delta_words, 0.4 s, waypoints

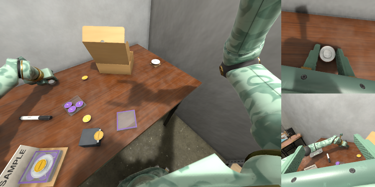R -37 -16 235, -98 7 17, 17 10 98, 110. L -551 404 417, -31 79 52, 87 1 49, 36. Base. Camera 425, 0 79 61, 100 0 0

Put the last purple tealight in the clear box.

R left 15 down 7 tipaway 9 ccw 3 tipleft 1 close 35 L right 23 up 41 near 12 tipnear 4 ccw 2 tipright 6 close 2 B500500500
